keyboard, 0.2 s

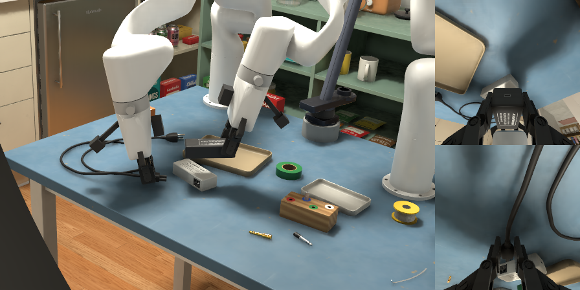R -112 663 1330, 22 97 2, -8 0 100, 21. L 67 591 1352, -26 96 -2, 8 0 -100, 44. Camera 1483, 3 41 91, 100 -7 0

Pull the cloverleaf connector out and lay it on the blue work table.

R> a1 f7 x21 L> x10
